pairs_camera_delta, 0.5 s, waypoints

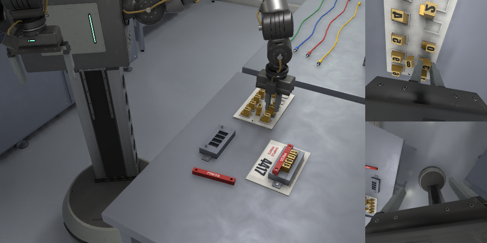R -332 -112 913, 5 78 62, -100 7 -1, 110. L 296 -49 1230, 5 79 62, 85 29 -44, 19. Camera 779, -5 -79 -62

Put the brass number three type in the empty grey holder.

R: position x=-2 y=+0 z=+1 | L: position x=-39 y=-19 z=-53 rotation rx=-0.2 ry=-0.1 rz=+0.2 grip=-19
